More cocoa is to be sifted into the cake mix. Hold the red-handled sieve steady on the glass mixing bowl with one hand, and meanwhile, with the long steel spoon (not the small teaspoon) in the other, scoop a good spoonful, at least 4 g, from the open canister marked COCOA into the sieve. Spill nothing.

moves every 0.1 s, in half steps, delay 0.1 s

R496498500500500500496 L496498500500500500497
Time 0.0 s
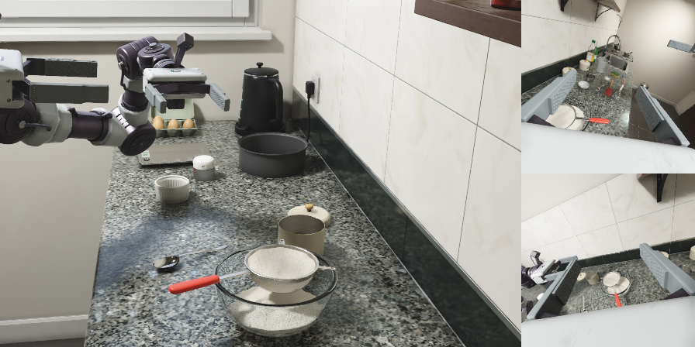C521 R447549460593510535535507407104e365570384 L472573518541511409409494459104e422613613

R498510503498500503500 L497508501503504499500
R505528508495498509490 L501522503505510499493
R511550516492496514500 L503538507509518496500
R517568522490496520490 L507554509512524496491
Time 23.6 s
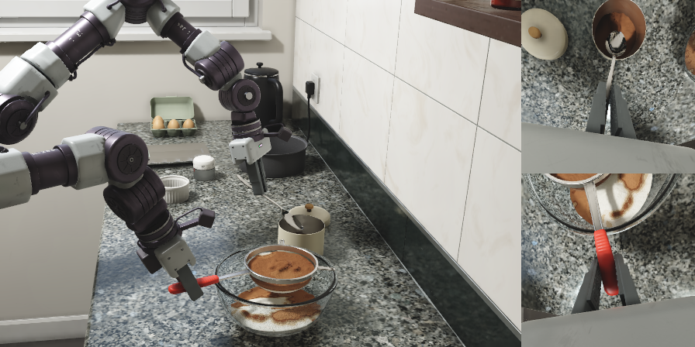C521 R474650488537591521550500413022e402579434 L503641575520598492461500408009e435533587

L508508495510500522500
L508512495507500516500
L508518495504500509500
L510520495502500504500
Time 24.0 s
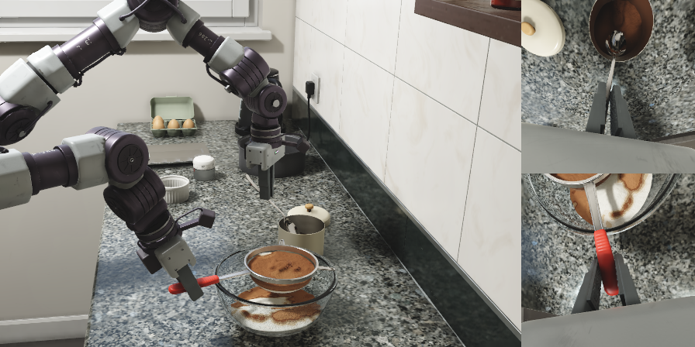C521 R474650488537591521550500413022e402579434 L505643574502600499461500408009e445536574

L510520495499500497500
L511516493496500491500
L513514494494500487500
L514512492493500484500
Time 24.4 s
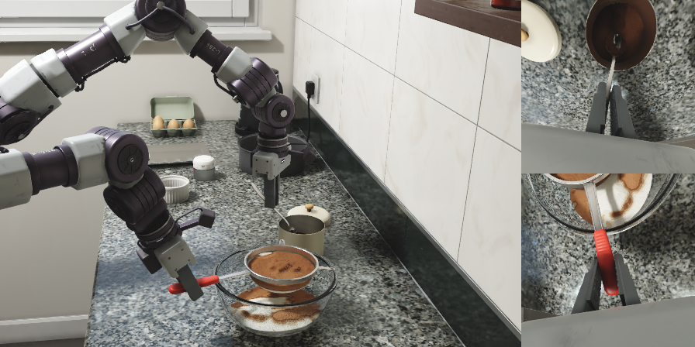C521 R474650488537591521550500413022e402579434 L508648572503600499461500408009e448540573

L513512494492500481500
L511510493492500479500
L504506498490500478500
L495502501489500475500
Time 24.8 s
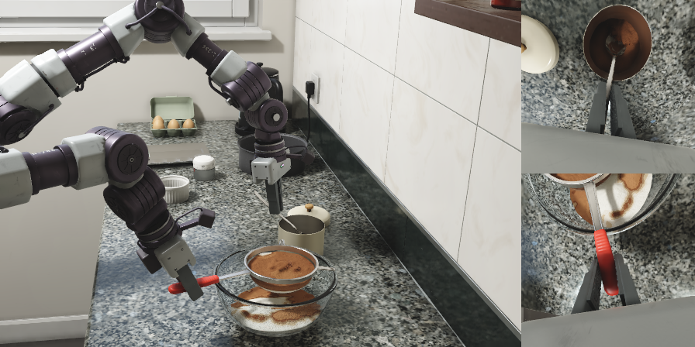C521 R474650488537591521550500413022e402579434 L511651571515599494461500408009e446541579

L489498503486500468500
L486498503486500466500
L486498503484500465500
L489498503485502463500
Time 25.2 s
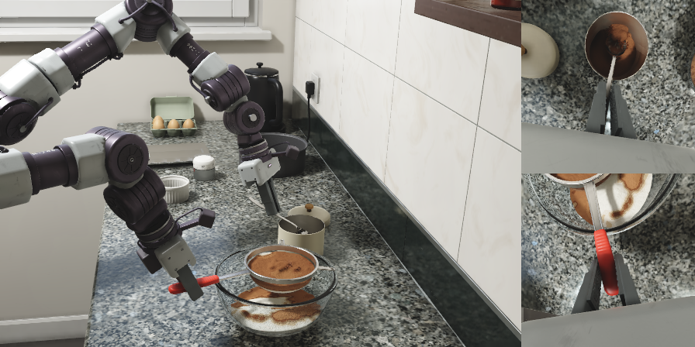C521 R474650488537591521550500413022e402579434 L510651572535593485461500408009e437542593

L487496502485502463500
L487490502484500465500
L487486502485500467500
L489486503487500471500
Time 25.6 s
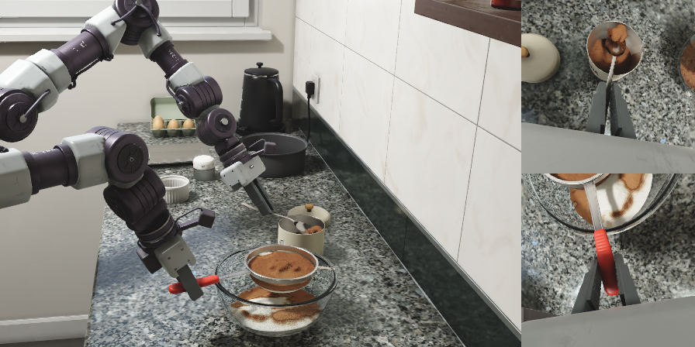C521 R474650488537591521550500413022e402579434 L508651572557579476460500408009e427547606

L493490500492500479500
L496492500493500484500
L497494501496500491500
hold
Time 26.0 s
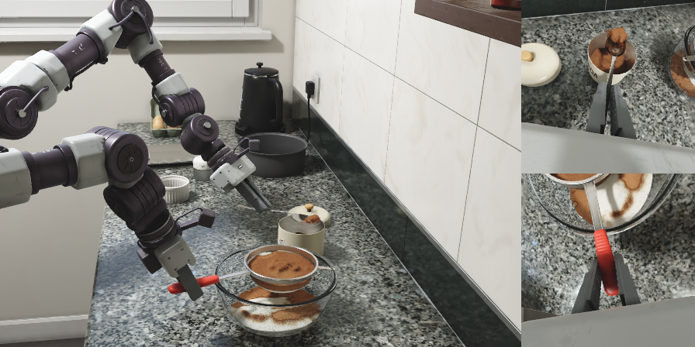C521 R474650488537591521550500413022e402579434 L507649573568567471461500408009e423550611

hold
hold
hold
hold
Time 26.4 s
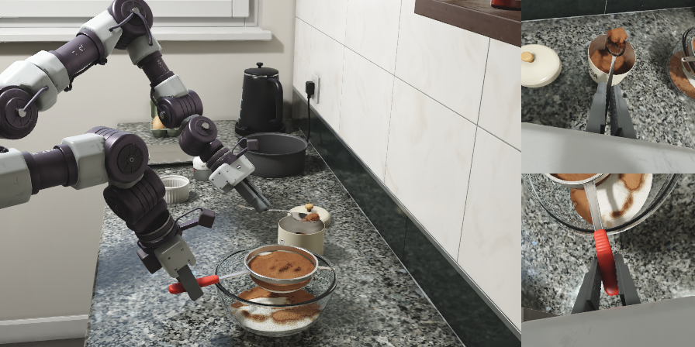C521 R474650488537591521550500413022e402579434 L507649573569565470460500408009e423550611

L495488501499500497500
L492476502
L487462502499502497500
L484454495498504496500
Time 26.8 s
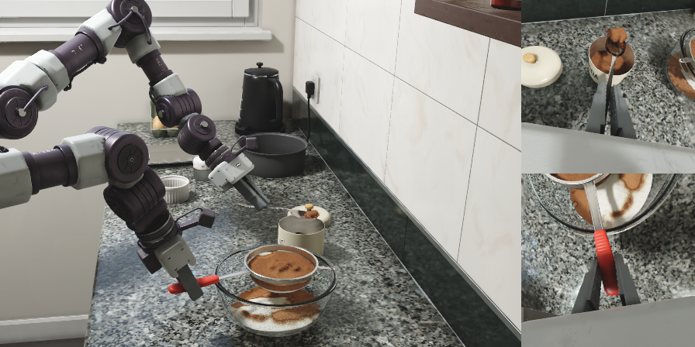C521 R474650488537591521550500413022e402579434 L506647573570565470461500408009e422549611

L479456476498506496500e489470491
L477466453499508497500
L477476437501508498500
L478482428500508500500
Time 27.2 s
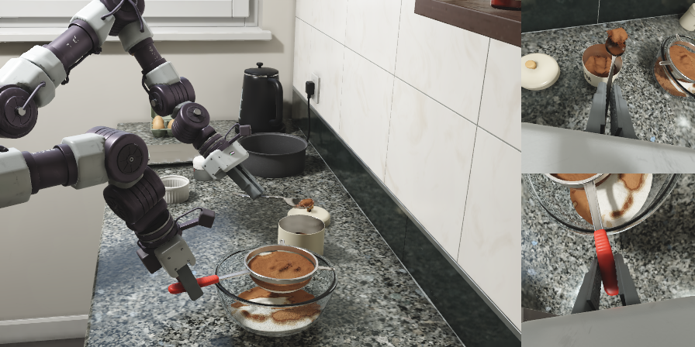C521 R474650488537591521550500413022e402579434 L503639569570563467457500410009e419542609

L477488426499508502500
L478490424499510502500
L477492421502510501500
L477494421501508503500e528502480
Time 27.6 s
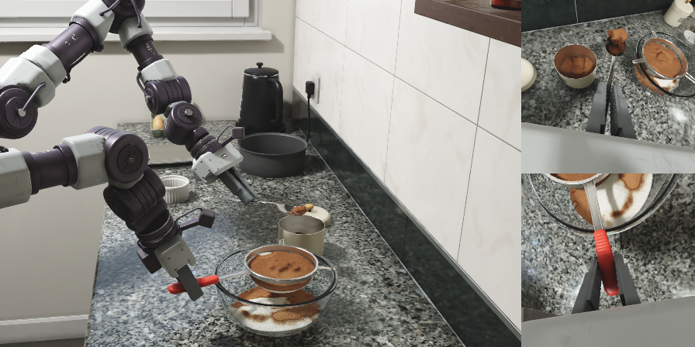C521 R474650488537591521550500413022e402579434 L499636554568563463452500412009e421541607

L476494423498508503500
L479494427497506505500
L478494431495506509500
L481494435493504512500
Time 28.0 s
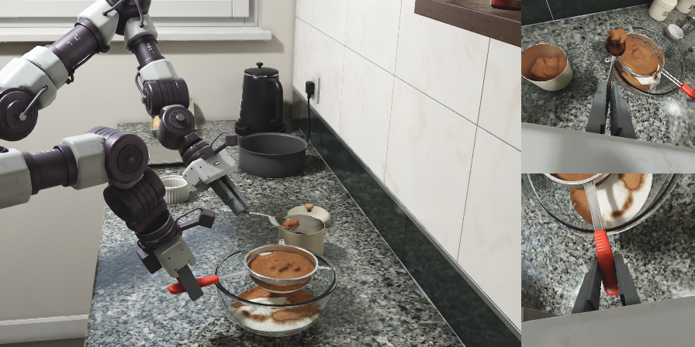C521 R474650488537591521550500413022e402579434 L495636538564565459447498415009e426541603

L480492439489504514500e524492472
L480490444486502520500e521490473
L481488454481500524500e513492482
L487488464480498525500e507498492
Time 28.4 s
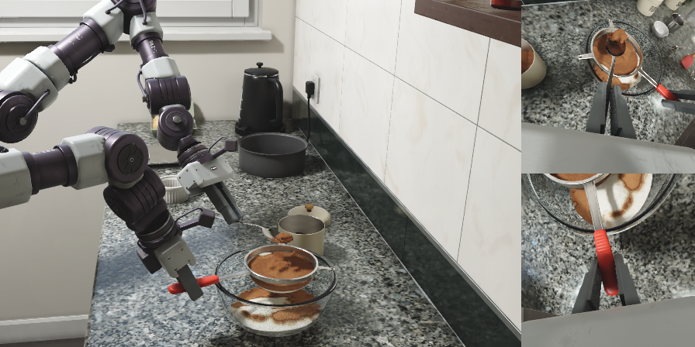C521 R474650488537591521550500413022e402579434 L492635526556568453446486417009e430539598

L488488477478496529500
L490488485477494531500
L493486489475494530500
L493488491476494528500
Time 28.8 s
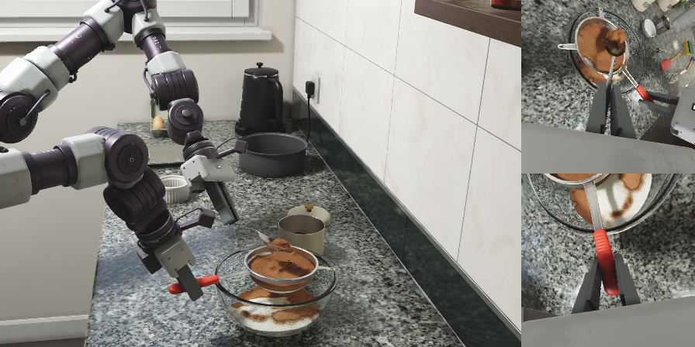C521 R474650488537591521550500413022e402579434 L490633520543571444454464419009e430539598

L494488494476492528500
L496488495475492527500
L496488495475490527500
L496490495475490527500
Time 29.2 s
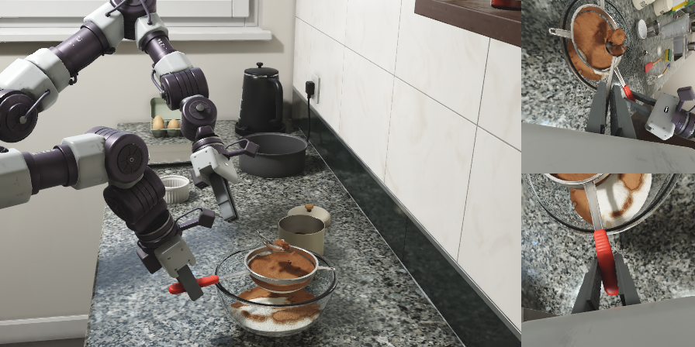C521 R474650488537591521550500413022e402579434 L489631518532568434468442425009e429543602

L496488495474490528500
L496490495475490527500e504536516
L496490495474490524500e505538515
L497490493474488524500
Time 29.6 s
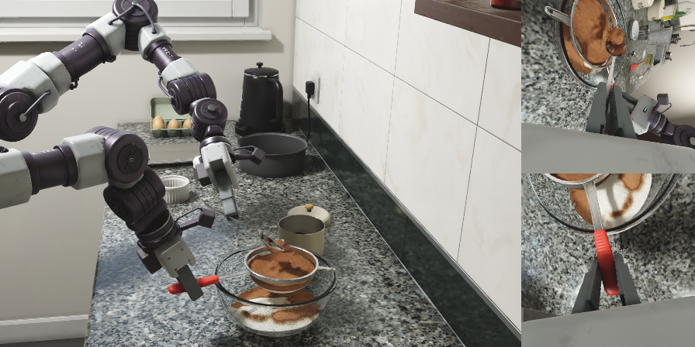C521 R474650488537591521550500413022e402579434 L489629518525560424486425436009e429550606

L499488495473486526500
L498490496473486526500
L498490496474488524500
L498488496472488523500
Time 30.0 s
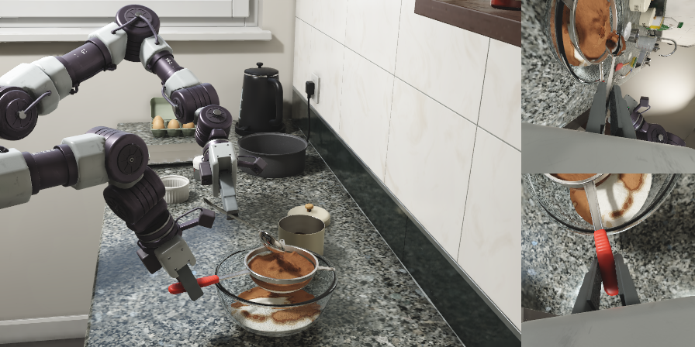C521 R474650488537591521550500413022e402579434 L489627517522550416507413451009e429557610

L499488497472486523500
L499490497474486524500
L499490497475486522500
L499492497476488521500
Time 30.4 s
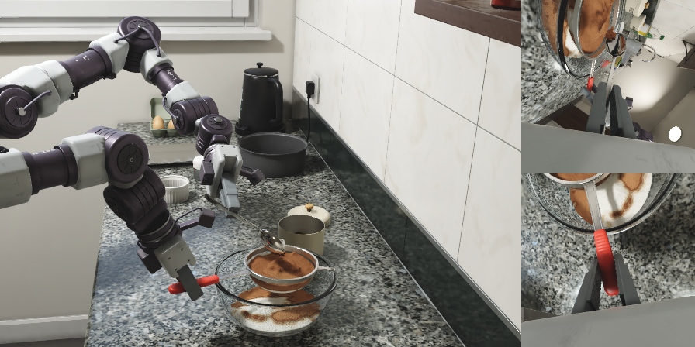C521 R474650488537591521550500413022e402579434 L490625516523537410526408469009e428563613

L498492499480490518500
L500492500484492516500
L498494499487492511500
L498496499490494508500
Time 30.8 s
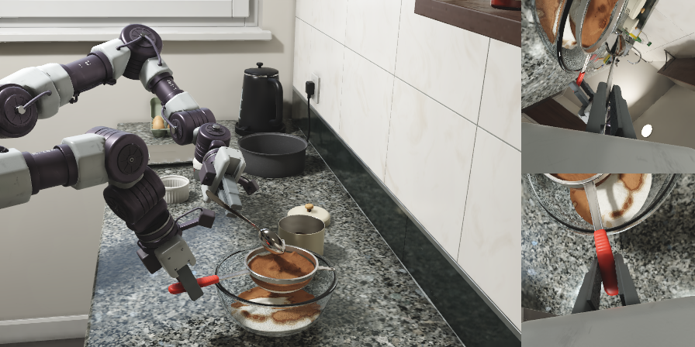C521 R474650488537591521550500413022e402579434 L490624516525527407540410485009e428567614

hold
hold
hold
R496498500500500500524 L492498505500504493500
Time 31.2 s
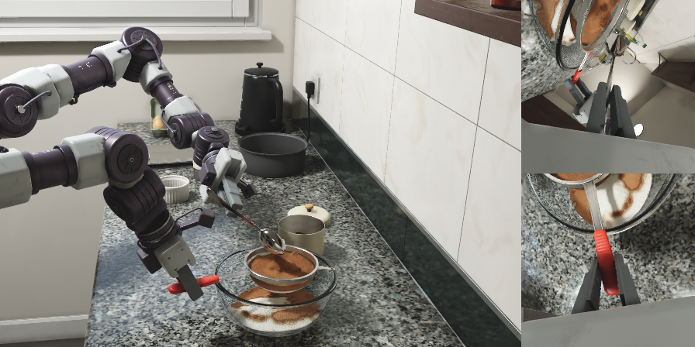C521 R474650488537591521550500413022e402579434 L490624516527524407544411490009e428568614

L487500513499510486500
L485502521502516478500
R497498501 L481500524502520473500
L480502525501522471500
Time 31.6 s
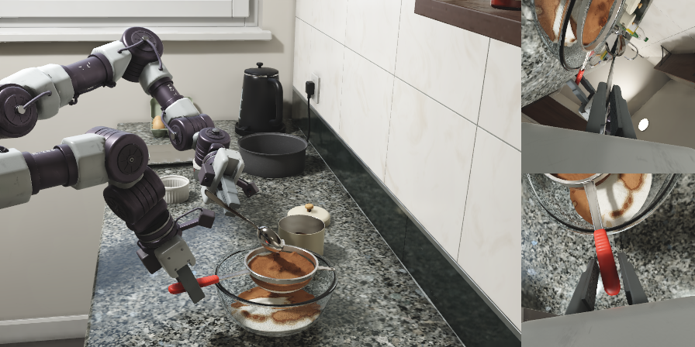C521 R474650488536591521550500413037e402579434 L489624518523522405535407487009e428568614

R496496500 L480502525501524471500
R490484497 L478504524502524469500
R486470492 L478504524502524469500
R478454487 L478502524501524468500
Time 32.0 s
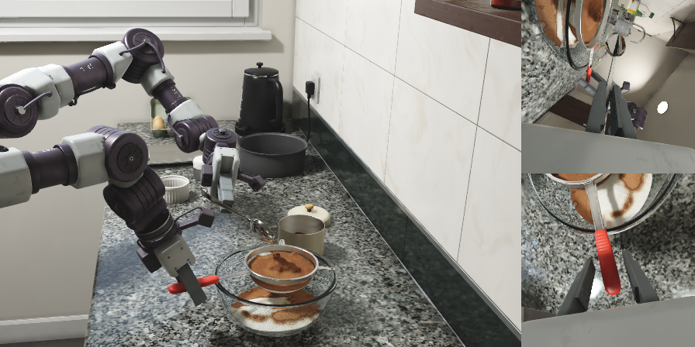C521 R474649488536591521550500413046e402578434 L485625524512520403512402482009e428569614

R470442484500500500506 L478502524501524468500
R459432475 L478504524501524468500
R450430467500500500509e475440457 L480504525502524469500
R441436458e464426448 L481504524502524469500
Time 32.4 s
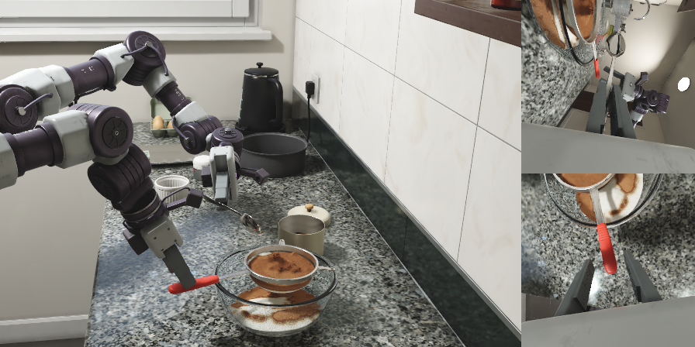C521 R469638485537591521550500413052e399572428 L482626529499519402487403481009e429571614

R434442454500500500503e458434445 L479504523503524467500
R440452457e462452451 L478504524501524468500
R449462465e464456462 L480504525501524468500
R461472472e472464474 L482506526502524469500
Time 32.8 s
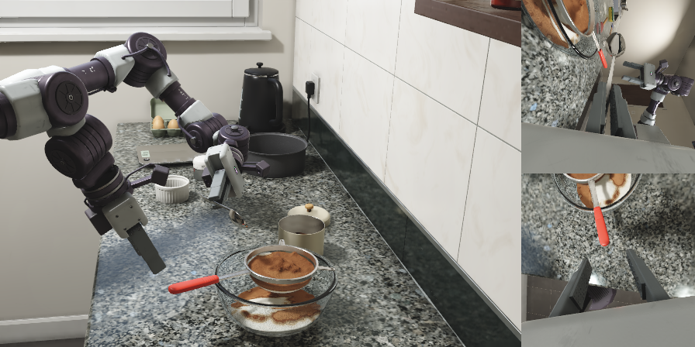C521 R457627476538590521549500413059e391559416 L478628534487522403462409484009e430571613

R470480480 L482508526502522469500
R483488490 L483506525502522469500
R491494495 L482508526502524469500
L482508526502524469500
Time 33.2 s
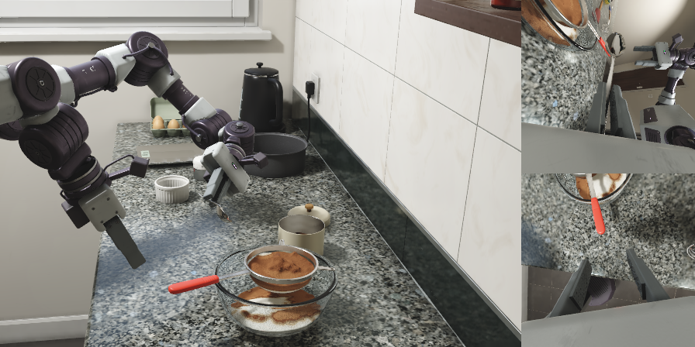C521 R452622472537590521549500413059e386554411 L475629540478528407441420491009e431570612

L482510526502524469500
L482510526502524469500
L482510526502524469500
L482512526501524468500
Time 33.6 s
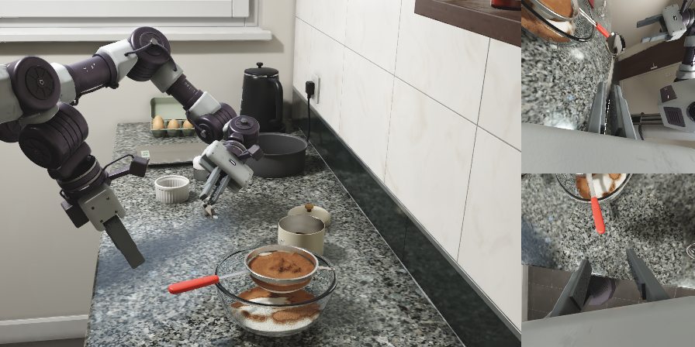C521 R452622472537591521549500413059e386553411 L472632545469535412424435501009e433567610

L482514526501524468500
L484518527502524469500
L484520527503524467500
L484522527503524467500
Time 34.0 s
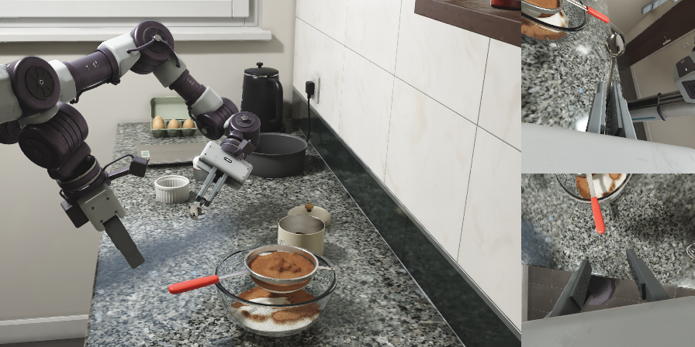C521 R451622472537591521549500413059e386553411 L469635551463544418412454515009e435563606

L485526526502524469500
L487532525502524469500
L488542523502522469500
L490558517502522469500
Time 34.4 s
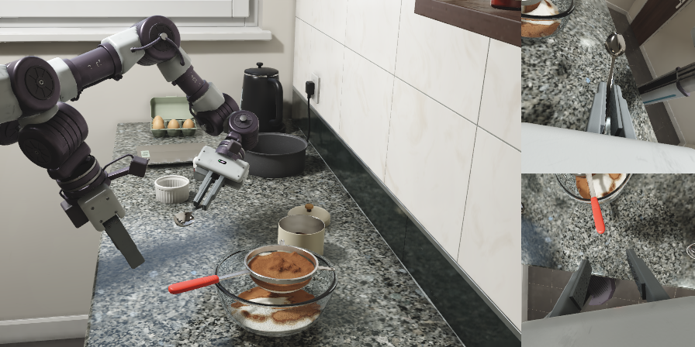C521 R451622472537591521549500413059e386553411 L467641556461554425408475530009e440558600

L493574512501522471500
L497580505502520473500
L498576503503516476500
L499558502503512483500
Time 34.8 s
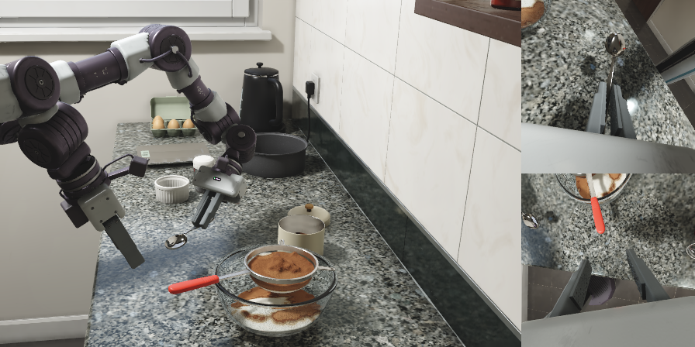C521 R451622472537591521549500413059e386553411 L466656559462562432410493544009e447562593

L496542502502506489500
L497528501500502496500
L496522500
L496512500
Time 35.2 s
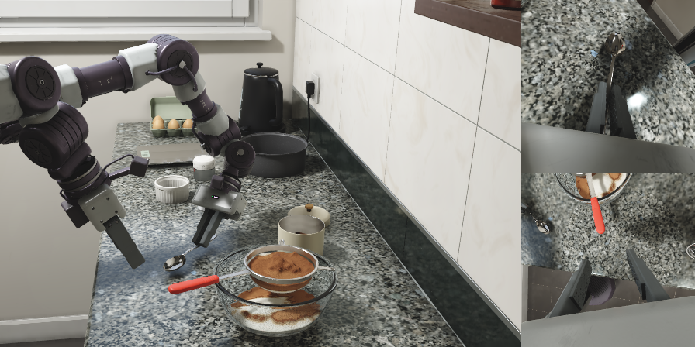C521 R451622472537591521549500413059e386553411 L466666559463566435413500549009e450567590

hold
hold
hold
L498496499501500498517
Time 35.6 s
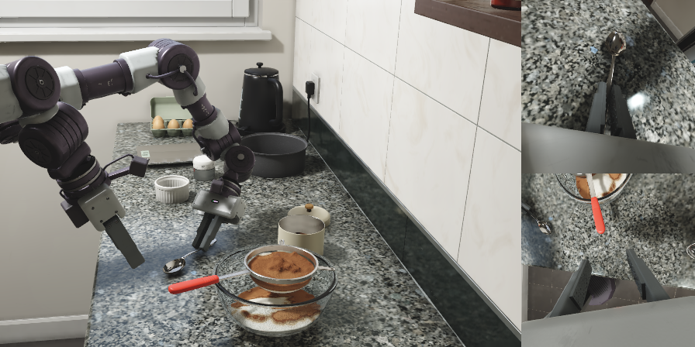C521 R451622472537591521549500413059e386553411 L466668559463566434413500549009e450568590

hold
hold
L496498500
hold
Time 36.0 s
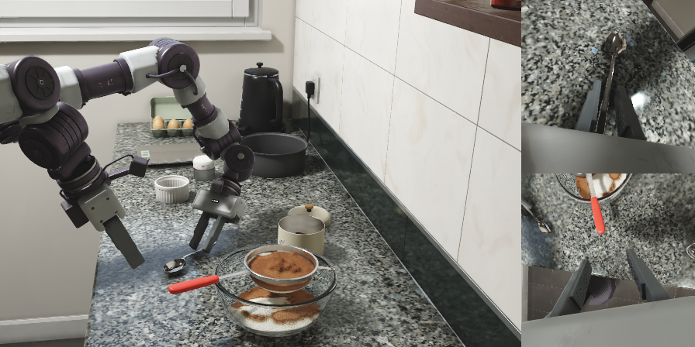C521 R451622472537591521549500413059e386553411 L467668559464566435413500549026e451568590

hold
L497490501
L499476502
L498458503500500500503
L495442504
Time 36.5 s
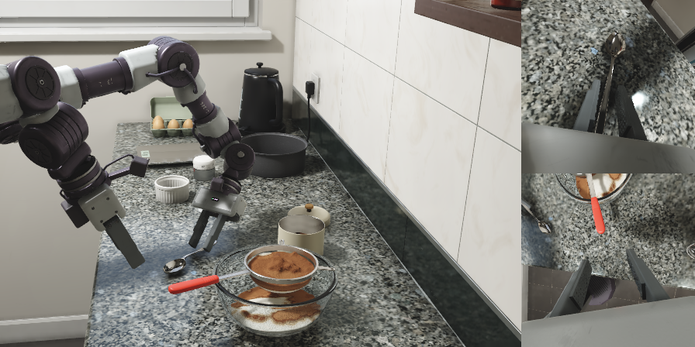C521 R452622472537591521549500413059e386553411 L467666560464566435413500549026e450566590

L486432501500500500510
L472424497
L458430491499500502508
L452442487
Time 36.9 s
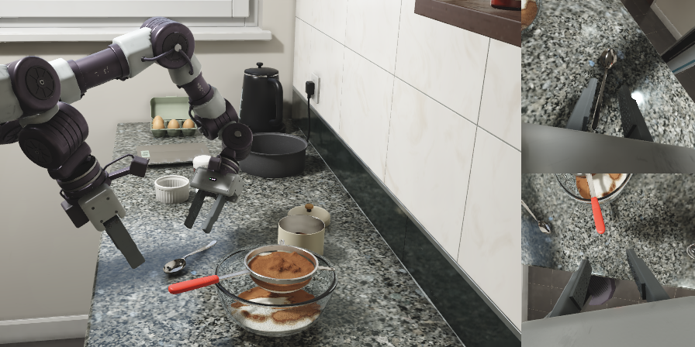C521 R452622472537591521549500413059e386553411 L465653560464567435412500548036e448555588

L454458487499502502503
L464468490
L475480495
hold
